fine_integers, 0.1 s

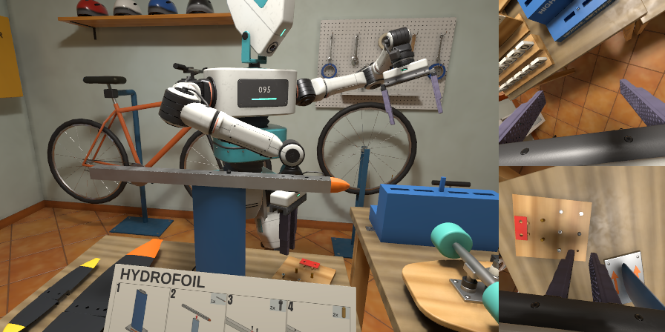R 501 -121 156, 3 -1 -100, 51 -86 3, 26. L 458 393 480, 34 8 -94, -80 -50 -33, 128. Base. Camera 1102 -547 588, -86 44 -27, 46 89 1
50110,-12107,15580,30063,8333,420,2579,45769,39253,48017,-25032,14188,-3826,12800,0,0,0

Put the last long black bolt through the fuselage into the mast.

51155,-11106,11181,28827,12233,220,2579,45757,39234,48035,-25033,14193,-3832,12800,12,-4,1
